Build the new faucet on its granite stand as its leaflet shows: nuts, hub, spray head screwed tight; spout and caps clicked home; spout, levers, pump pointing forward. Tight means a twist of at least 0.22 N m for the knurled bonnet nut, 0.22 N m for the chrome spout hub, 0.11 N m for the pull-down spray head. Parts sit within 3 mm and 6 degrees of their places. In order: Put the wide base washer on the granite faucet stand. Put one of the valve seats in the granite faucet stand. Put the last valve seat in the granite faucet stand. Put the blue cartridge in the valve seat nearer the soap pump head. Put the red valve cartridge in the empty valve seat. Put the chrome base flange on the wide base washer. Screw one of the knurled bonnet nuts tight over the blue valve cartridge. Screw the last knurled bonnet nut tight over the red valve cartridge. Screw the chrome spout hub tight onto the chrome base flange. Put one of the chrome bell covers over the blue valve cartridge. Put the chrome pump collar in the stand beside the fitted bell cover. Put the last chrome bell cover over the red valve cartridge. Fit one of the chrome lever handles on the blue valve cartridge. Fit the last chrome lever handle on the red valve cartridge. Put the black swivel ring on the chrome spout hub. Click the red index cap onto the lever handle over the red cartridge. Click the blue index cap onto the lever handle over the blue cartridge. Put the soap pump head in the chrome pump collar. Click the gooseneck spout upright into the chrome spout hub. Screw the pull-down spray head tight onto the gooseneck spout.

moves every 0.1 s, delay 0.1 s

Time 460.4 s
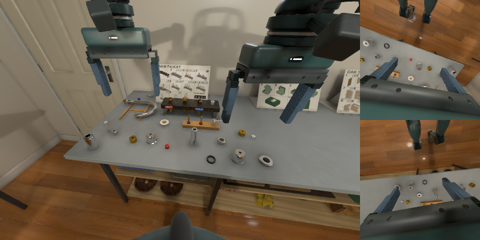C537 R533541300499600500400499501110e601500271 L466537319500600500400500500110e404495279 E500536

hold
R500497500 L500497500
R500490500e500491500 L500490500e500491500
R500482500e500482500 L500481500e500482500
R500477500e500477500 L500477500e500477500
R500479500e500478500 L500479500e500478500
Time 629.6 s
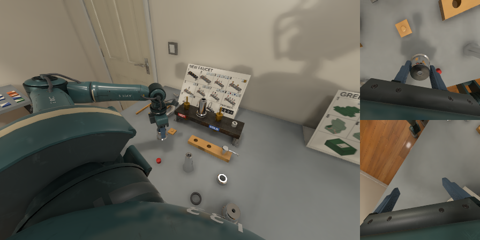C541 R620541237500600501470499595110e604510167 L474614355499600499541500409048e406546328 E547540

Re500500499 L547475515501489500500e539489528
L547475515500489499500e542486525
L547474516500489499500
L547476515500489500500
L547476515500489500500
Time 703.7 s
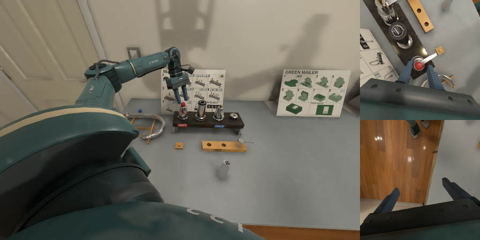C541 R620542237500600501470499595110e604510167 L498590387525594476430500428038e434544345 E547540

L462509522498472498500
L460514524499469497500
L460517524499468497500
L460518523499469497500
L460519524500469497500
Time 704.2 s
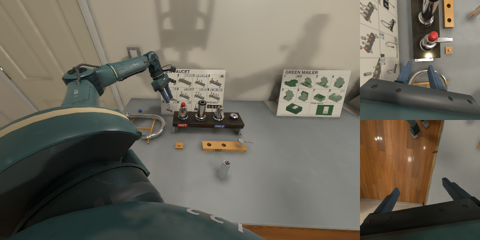C541 R620542237500600501470499595110e604510167 L478596398538592491476500403041e421545339 E547540

L460519525500469497500
L459519525500468497500
L459519525501469497500
L458520525502469497500
L459520524502469497500
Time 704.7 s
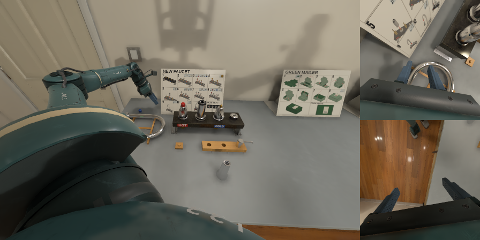C541 R620542237500600501470499595110e604510167 L457606411542590514533500405041e412546333 E547540

L458520524502468498500
L458521525502468498500
L458522524502468498500
L458524523503469498500
L463525520503471498500
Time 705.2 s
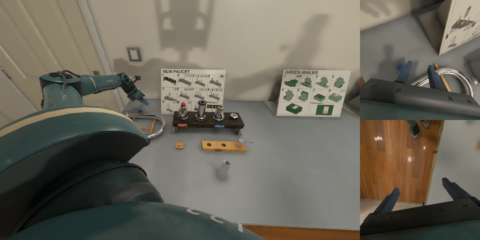C541 R620542237500600501470499595110e604510167 L434617424530587539579500439041e410546331 E547540

L469525517503474499500
L480522511502481500500
L490517506501488500500
L497512502
L499508500500498500500
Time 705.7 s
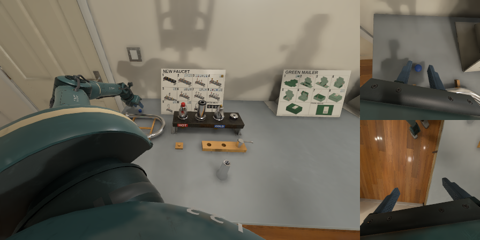C541 R620542237500600501470499595110e604510167 L422627430516585551596500470041e413549334 E547540

hold
L501501500
hold
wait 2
L500509500
L501517500500500501500
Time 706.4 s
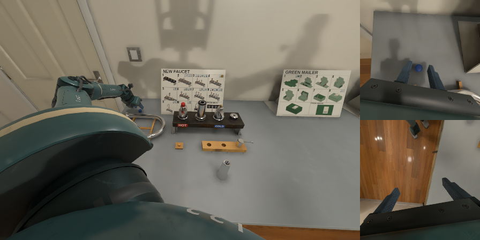C541 R620542237500600501470499595110e604510167 L422629430515585551596500471041e414550334 E547540

L500519500
L500513501
L499506500
hold
hold
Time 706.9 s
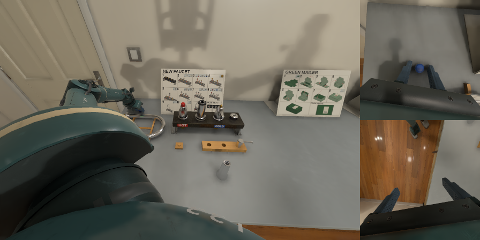C541 R620542237500600501470499595110e604510167 L423636430515585551596501471041e417553336 E547540

L500500500500500500492
hold
L500500500500500500492
hold
L500500500500500500492
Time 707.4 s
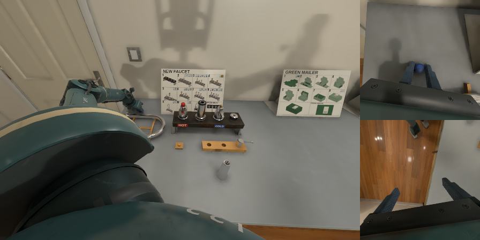C541 R620542237500600501470499595110e604510167 L422636430514585551596501471028e417553336 E547540

hold
L500500500500500500492
hold
hold
hold
L507487498500502500500
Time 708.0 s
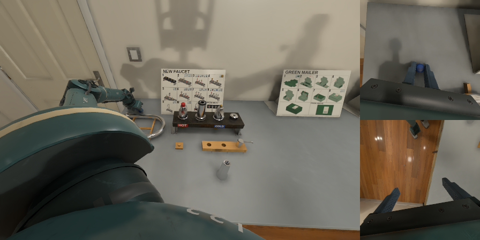C541 R620542237500600501470499595110e604510167 L422636430514585551596501471021e417553336 E547540

L516474495500504500500
L528467490500506500500
L538468486500508500500
L544470485500509500500
L547471484500509499500
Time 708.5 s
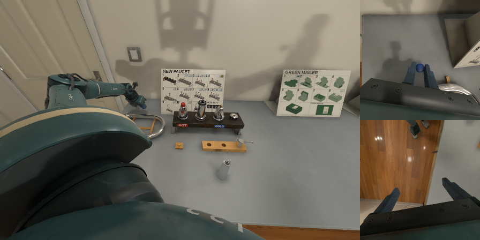C541 R620542237500600501470499595110e604510167 L433624426518585550593501463021e410547332 E547540

L548472483500509499500
L548473483500509500500
L547474484500508500500
L548474483499508500500
L548474483499509500500
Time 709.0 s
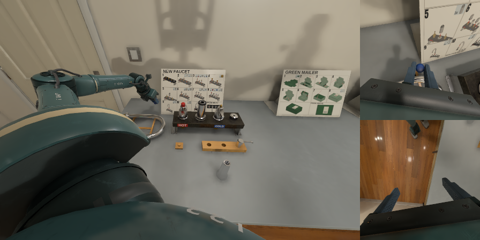C541 R620542237500600501470499595110e604510167 L458609418526585546586501449021e408544329 E547540

L547474483500509500500
L548475483500509500500
L547475484500508500500
L548475483500508500500
L549475483500508500500
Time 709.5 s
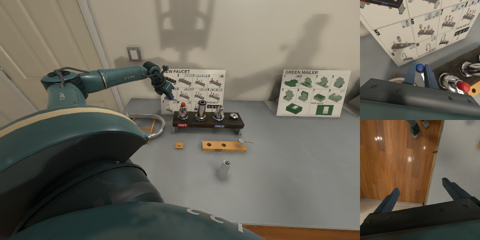C541 R620542237500600501470499595110e604510167 L483596409533585542577501437021e412545333 E547540

L549477483500508500500
L550479482499509499500e525499516
L550482482499509499500e526497516
L550484482500509500500
L551488481500508500500
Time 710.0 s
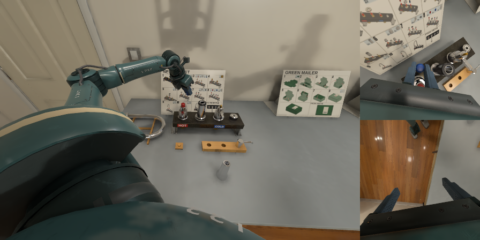C541 R620542237500600501470499595110e604510167 L509584400539585535567500426021e425546341 E547540

L553492481500508500500
L553497481500508500500
L553501481501509500500
L549507482500508499500
L542513484500507499500
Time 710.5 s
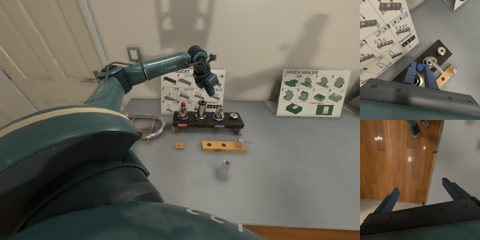C541 R620542237500600501470499595110e604510167 L537581390544585529554501416021e444546348 E547540

L528516489500506500500
L513516495
L504513499
L501508500500501499500
L500504500
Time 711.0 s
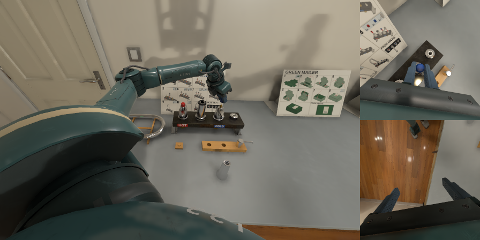C541 R620542237500600501470499595110e604510167 L550588386546585526548501412021e453549349 E547540

L500501500500500500500
hold
hold
hold
L499506500
L499511500
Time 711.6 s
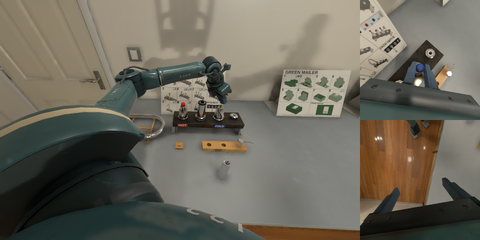C541 R620542237500600501470499595110e604510167 L550589386546585525547501412021e453549349 E547540

L499512500
L500510500
L500509500
L500509500
L500509500
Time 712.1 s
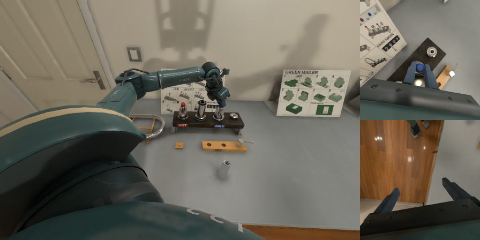C541 R620542237500600501470499595110e604510167 L549594386546585525547501412021e453551349 E547540

L500510500
L499511500
hold
hold
L500504500e503495501
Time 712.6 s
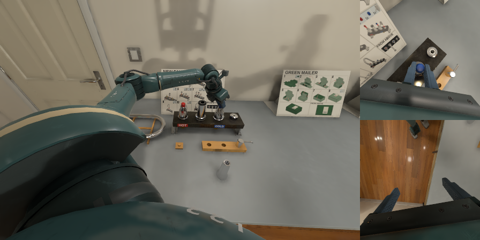C541 R620542237500600501470499595110e605510167 L550595386548584526547501412021e452552349 E547540

L500498500e503494501
L500497500
hold
hold
hold
L500497500500500500517
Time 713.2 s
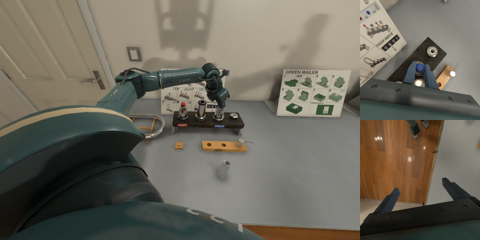C541 R620542237500600501470499595110e604510167 L549595386546585525547501412021e453551349 E547540

hold
hold
hold
L499499500
L499489499500501501500
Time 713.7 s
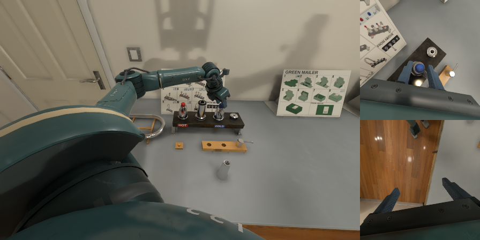C541 R620542237500600501470499595110e604510167 L549594386546585525547501412038e453550349 E547540

L499477495499501503500
L498475482496502507500
L497483467494504511512
L496499459493505514500
L495516456493505515500
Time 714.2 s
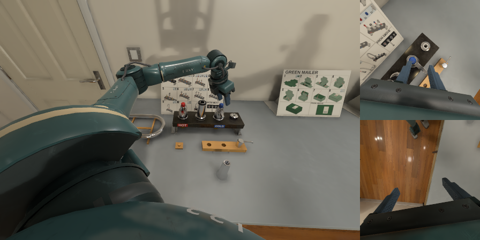C541 R620542237500600501470499595110e604510167 L548585377537591518543501410047e455546350 E547540

L494530460493505515500
L494538463494505516500
L495542467494505516500
L495542469494505515500
L495536475495504513500
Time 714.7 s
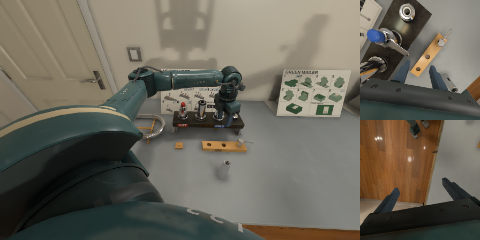C541 R620542237500600501470499595110e604510167 L546602357511599505535501406050e464549350 E547540

L497527482496503510500
L498515491
L499505497
hold
L500500500
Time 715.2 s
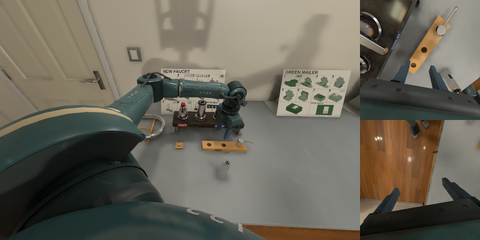C541 R620542237500600501470499595110e604510167 L544612350500600500531500405050e470553349 E547540

hold
hold
L501500501
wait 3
B502498500
B508492500
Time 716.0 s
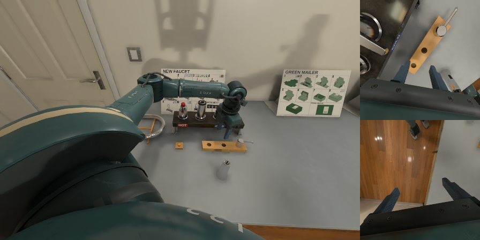C541 R620542237500600501470499595110e604510167 L545612351500600500531500405050e470553349 E547540

B517483500
B524475499
L502501500500501501500 B528471499
B529471500
B526474500
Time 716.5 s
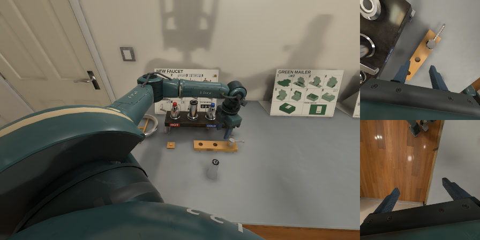C541 R620542237500600501470499595110e604510167 L545612351500600500531500405050e469553349 E547540

L500500500 B519481500
B510490500
hold
hold
hold
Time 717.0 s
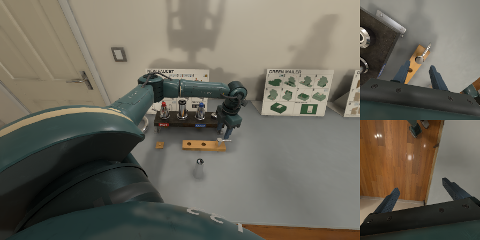C541 R620542237499600501470499595110e604510167 L545612351500600500531500405050e470553349 E547540

hold
hold
hold
L500501500
L500508500
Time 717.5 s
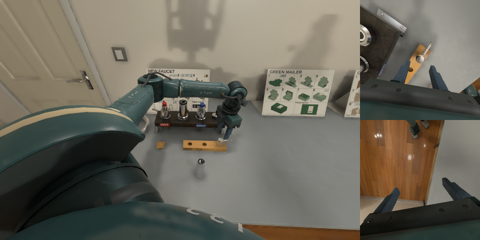C541 R620542237500600501470499595110e604510167 L545612351500600500531500405050e470553349 E547540

L501516500
L501517499
L500512500
L500508500
L500505500
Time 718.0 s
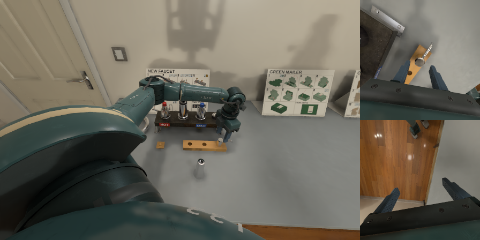C541 R620542237500600501470499595110e604510167 L545618350500600500531500405050e471556348 E547540

hold
hold
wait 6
L499500500
hold
hold
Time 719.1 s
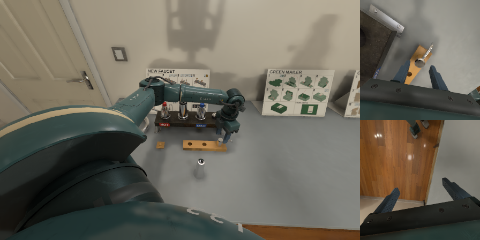C541 R620542237500600501470499595110e604510167 L545619350500600500531500405050e470556348 E547540

hold
L500509500
L500518500500499500500
L500522500
L500519500
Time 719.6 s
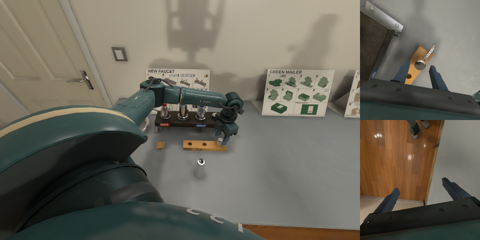C541 R620542237500600501470499595110e604510167 L545624350500600500531500405050e471558348 E547540

L500514500
L500510500
L500505500
L500502500
hold
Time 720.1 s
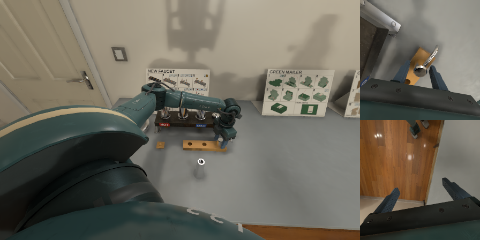C541 R620542237500600501470499595110e604510167 L545630350500600500531500405050e471561347 E547540

L500500500499500499492
hold
L500500500500500500500
L500500500500500500492
hold
L500500500500500500492
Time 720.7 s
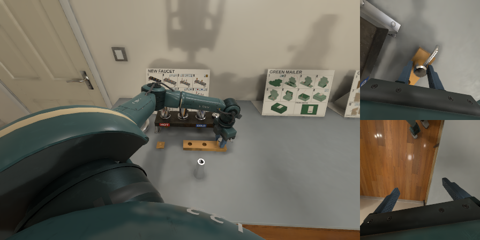C541 R620542237500600501470499595110e604510167 L545630350500600500531500405034e471561347 E547540

hold
L500500500500500500492
hold
hold
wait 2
L500488500500501500500
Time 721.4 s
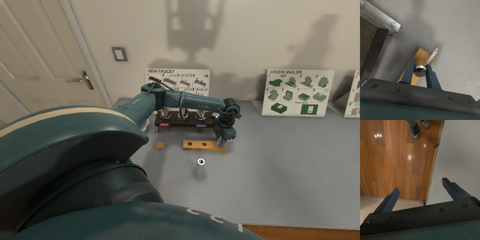C541 R620542237500600501470499595110e604510167 L545630351501600500531500405030e471561347 E547540

L500475501500505500500
L501467508500516500500
L500469516500527500500
L500472522500533500500
L500474526500535500500
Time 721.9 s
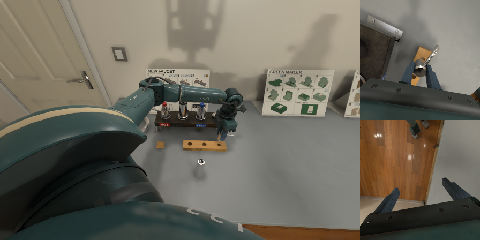C541 R620542237500600501470499595110e604510167 L545618354501600500510499401030e470556348 E547540

L500476527500534500500
L501476528500534500500
L501476529500535500500
L501478529501535500500
L500479529501535500500
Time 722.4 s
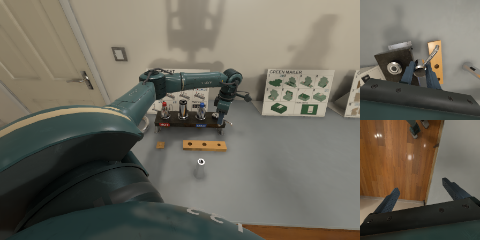C541 R620542237500600501470499595110e604510167 L545605368500600499450499413030e473550349 E547540

L500481530500535500500
L500485529500533500500
L500491527500530500500
L500500519501522500500
L500507510501514500500
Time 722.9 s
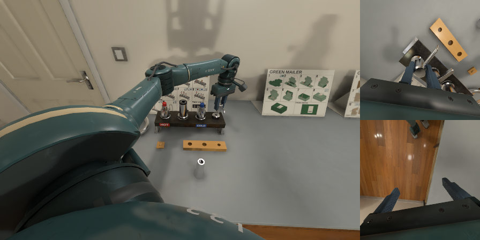C541 R620542237500600501470499595110e604510167 L545597383500600499410499456030e479545347 E547540

L500509503
L500506500500502500500
L500503500
hold
hold
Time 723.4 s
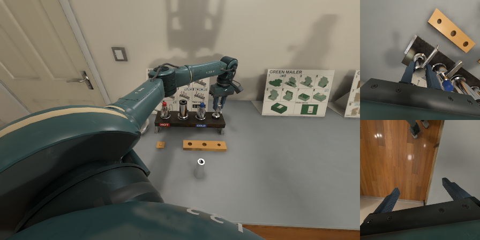C541 R620542237500600501470499595110e604510167 L545600386499600500405499468030e481546347 E547540

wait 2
L500506500500501500500
L500511500
L500513500
L500511500
L500511500
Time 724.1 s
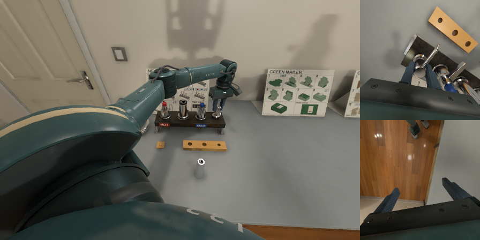C541 R620542237500600501470499595110e604510167 L545603386499600500405499469030e481548347 E547540

L500509500
L500505500
hold
hold
L500501500500500500517
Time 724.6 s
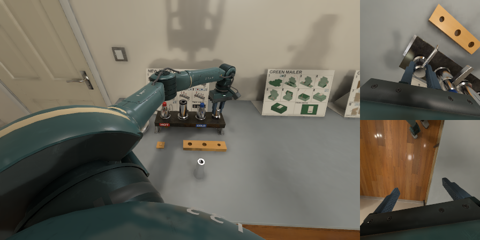C541 R620542237500600501470499595110e604510167 L545607386499600500405499469030e481550347 E547540

hold
hold
hold
L500493500
L500480500
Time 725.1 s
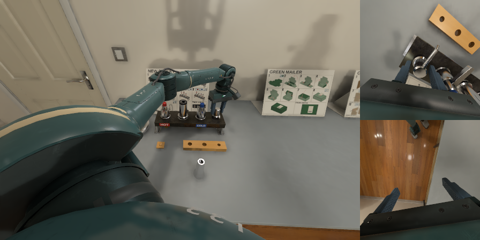C541 R620542237500600501470499595110e604510167 L545607386500600500405499469047e481550347 E547540

L496468503500498500500
L489464509500495500500
L479466517500491500504
L470469524500488500500
L464473528500487500500
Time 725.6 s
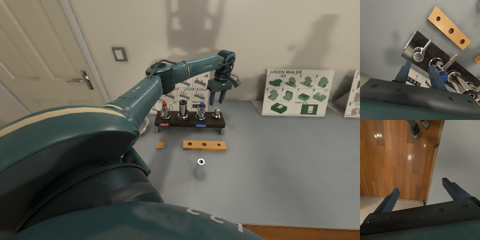C541 R620542237500600501470499595110e604510167 L540593390500600500407500462048e479543348 E547540

L462475531500487500500
L459480530500487500500
L456485527500488501500
L451491524500487501500
L449498519500487500500
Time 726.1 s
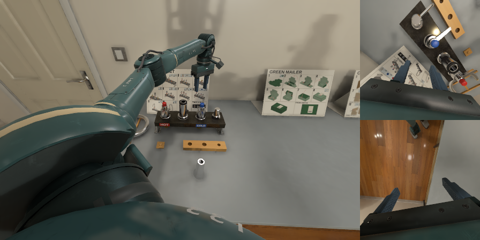C541 R620542237500600501470499595110e604510167 L519581404500600500419499442051e471538349 E547540

L447504515500487500500
L447509511500487500500
L448514507500487500500
L449518503500487500500
L449520501500487500500
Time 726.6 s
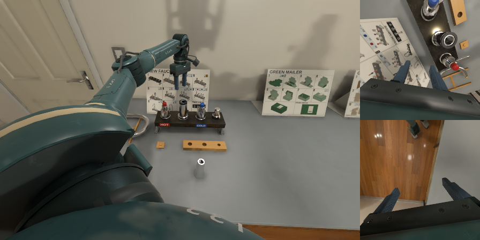C541 R620542237500600501470499595110e604510167 L492583411500600499435499424051e452540349 E547540

L449522499500487500500
L450522499500488500500
L450523498500488501500
L450523498500487500500
L450522499500487500500
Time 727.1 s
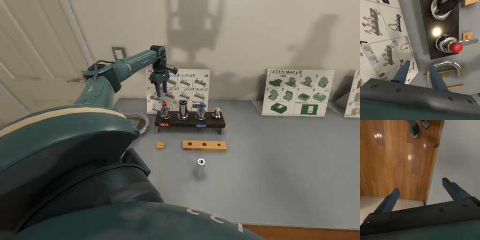C541 R620542237500600501470499595110e604510167 L465595411500600500454500411051e432545344 E547540

L450522499500487500500
L451523499500487500500
L451525499500487500500
L451526499500487500500
L454527498500488500500
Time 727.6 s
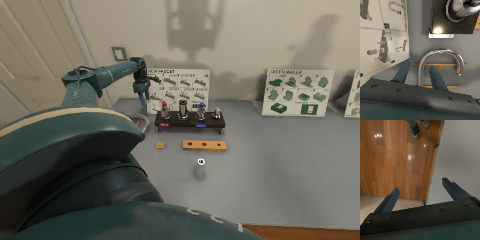C541 R620542237500600501470499595110e604510167 L439607410500600500476500403051e419547338 E547540

L459529498500488501500
L469527499500490501500
L482522500500493500500
L493515500
L498509500
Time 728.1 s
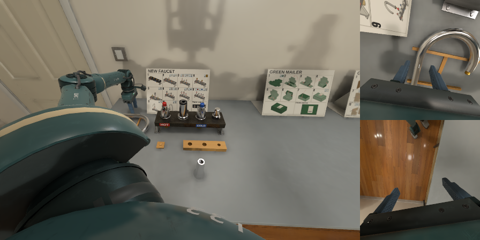C541 R620542237500600501470499595110e604510167 L421621409500600499495499400051e417549337 E547540

L500505500
hold
L500501500
hold
hold
hold
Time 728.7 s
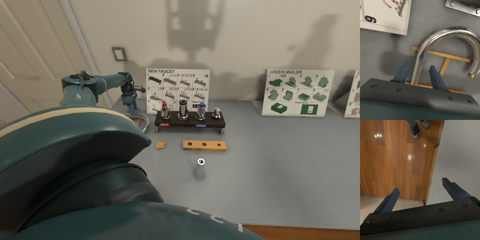C541 R620542237500600501470499595110e604510167 L420623409500600500496500400051e418550337 E547540

L501510500
L501520501501499500500
L501526501
L500524501
L500519500
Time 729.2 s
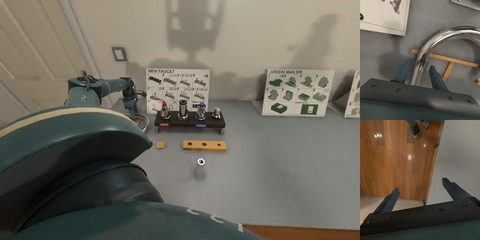C541 R620542237500600501470499595110e604510167 L420631410500600500497500400051e420552338 E547540

L500512500
L500505500
hold
hold
L500500500500500500460
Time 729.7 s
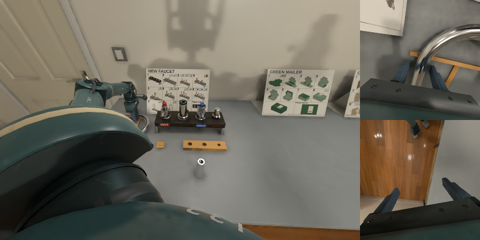C541 R620542237500600501470499595110e604510167 L420636410500600500497500400051e422554339 E547540

L500500500500500500460
L500500500500500500460
L500500500500500500461
hold
hold
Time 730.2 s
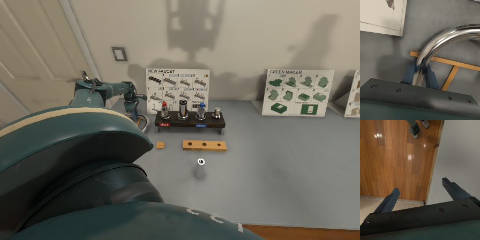C541 R620542237500600501470499595110e604510167 L420636410500600500496500400026e422554339 E547540

hold
hold
L500496500503500498500
L500491500506500495500
L501484500511501491500
L502478499514502488500
